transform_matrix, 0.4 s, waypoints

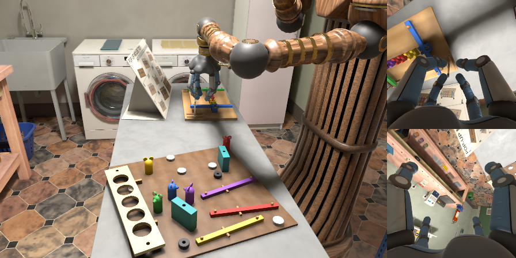R 774 -206 615, 57 3 -82, -1 100 3, 195, tips 0 -110 179, 109 0 179, 0 109 179, -109 0 179. L 531 -115 130, 0 -1 -100, -23 97 -1, 40, tips 0 30 179, 30 0 179, 0 -30 178, -30 0 179. Base. Camera 897 1077 611, -23 -85 -46, -97 25 3
right matrix: -0.821 -0.009 0.572 0.774 0.011 0.999 0.032 -0.206 -0.572 0.032 -0.820 0.615; gripper: 0.195; thumb: 0.000 -0.110 0.179; index: 0.109 0.000 0.179; middle: 0.000 0.109 0.179; ring: -0.109 0.000 0.179
left matrix: -0.973 -0.233 0.005 0.531 -0.233 0.973 -0.006 -0.115 -0.003 -0.007 -1.000 0.130; gripper: 0.040; thumb: 0.000 0.030 0.179; index: 0.030 0.000 0.179; middle: 0.000 -0.030 0.178; ring: -0.030 0.000 0.179
base: 0.000 0.000 0.000

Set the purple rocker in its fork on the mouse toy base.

right matrix: -0.821 -0.008 0.572 0.773 0.011 0.999 0.030 -0.204 -0.571 0.031 -0.820 0.614
left matrix: -0.937 0.349 0.000 0.534 0.349 0.937 -0.001 0.010 0.000 -0.001 -1.000 0.126; thumb: 0.000 0.029 0.179; middle: 0.000 -0.030 0.179; ring: -0.030 0.000 0.178
